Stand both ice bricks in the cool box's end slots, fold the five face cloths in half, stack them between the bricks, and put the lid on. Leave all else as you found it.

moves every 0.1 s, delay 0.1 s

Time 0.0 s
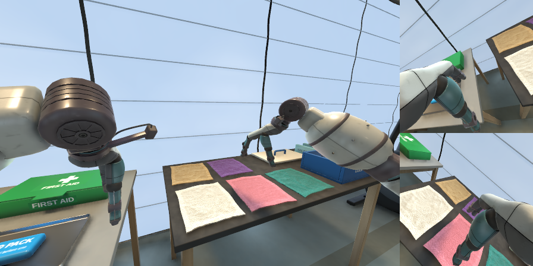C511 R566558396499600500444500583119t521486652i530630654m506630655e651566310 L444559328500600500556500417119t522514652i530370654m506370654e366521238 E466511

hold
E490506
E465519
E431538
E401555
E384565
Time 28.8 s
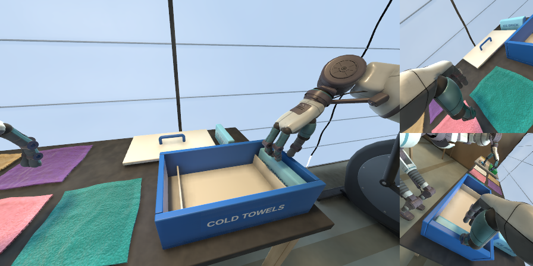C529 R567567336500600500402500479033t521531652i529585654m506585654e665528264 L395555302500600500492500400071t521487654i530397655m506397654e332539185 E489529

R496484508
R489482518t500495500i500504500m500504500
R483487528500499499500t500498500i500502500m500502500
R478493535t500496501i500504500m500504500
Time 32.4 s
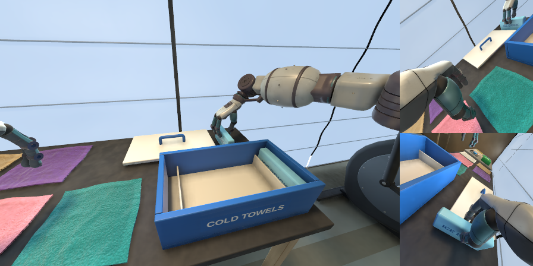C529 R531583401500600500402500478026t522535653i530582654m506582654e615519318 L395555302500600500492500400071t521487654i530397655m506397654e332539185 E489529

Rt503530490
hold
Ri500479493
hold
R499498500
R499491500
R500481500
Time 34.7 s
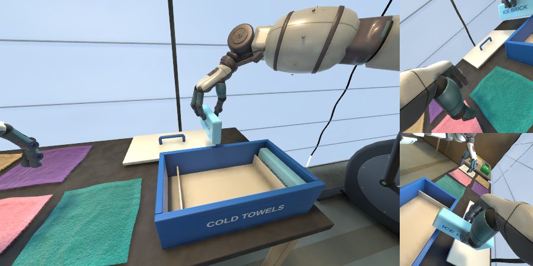C529 R506545365501600500402501478026t521535653i530581654m506581654e619497308 L395555302500600500492500400071t521487654i530397655m506397654e332539185 E489529

R478497463
R478497463
R478499463
R479500463
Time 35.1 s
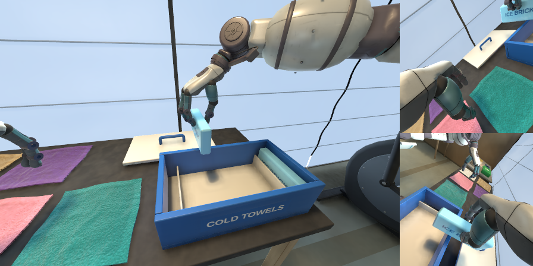C529 R497545350500600501402500479026t521535653i530581654m506581654e619494306 L395555302500600500492500400071t521487654i530397655m506397654e332539185 E489529

R479500463
R480501463
R480501462
R481502462
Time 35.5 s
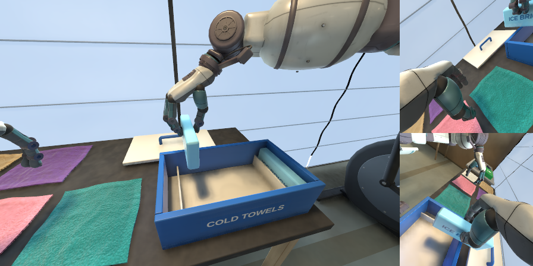C529 R488546335500600500402500479026t521535653i530581654m506581654e618489304 L395555302500600500492500400071t521487654i530397655m506397654e332539185 E489529

R481503462
R482504463
R485504469
R489502478
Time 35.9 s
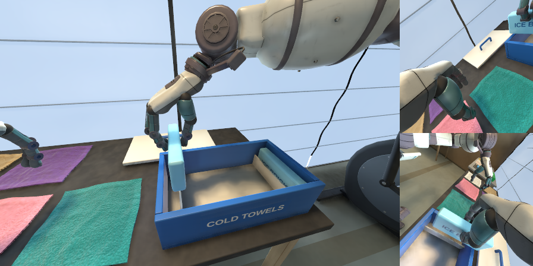C529 R481548321500600500402500479026t521535653i530581654m506581654e615485303 L395555302500600500492500400071t521487654i530397655m506397654e332539185 E489529

R495501489
R499500496
hold
R500498500
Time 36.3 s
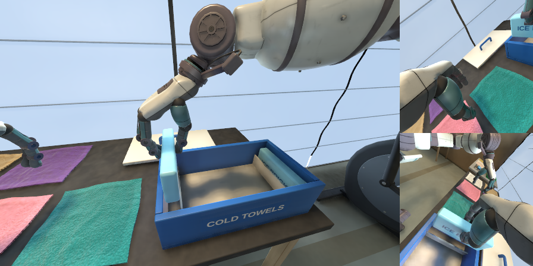C529 R480548318500600500402500479026t521535653i530581654m506581654e614484303 L395555302500600500492500400071t521487654i530397655m506397654e332539185 E489529

hold
R499500500
R499503500
R498505499
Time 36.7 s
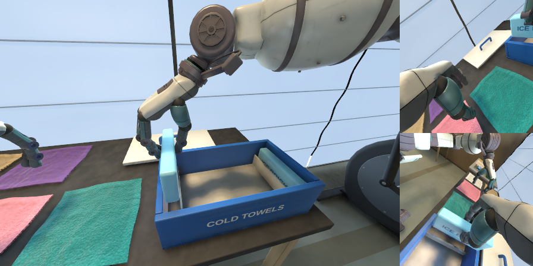C529 R479549318500600500402500479026t521535653i530581654m506581654e614484303 L395555302500600500492500400071t521487654i530397655m506397654e332539185 E489529

R498505499
R498504499
R499504500500499500500
R500504500
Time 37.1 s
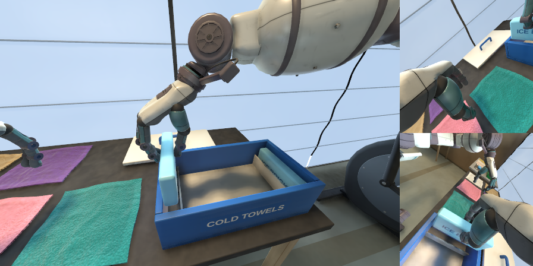C529 R479551317500600500402500479026t521535653i530581654m506581654e613484304 L395555302500600500492500400071t521487654i530397655m506397654e332539185 E489529

R500504500
R500504499
R500504499
R500505499
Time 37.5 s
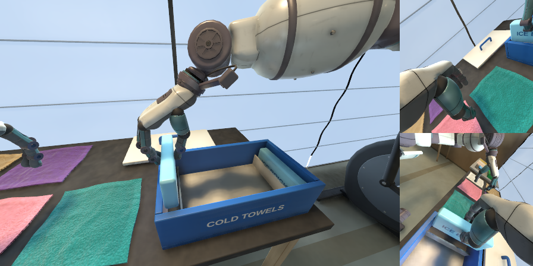C529 R479554317500600500402500478026t521535653i530581654m506581654e613485305 L395555302500600500492500400071t521487654i530397655m506397654e332539185 E489529

R500505500
R500505500
R500504500
R500505499
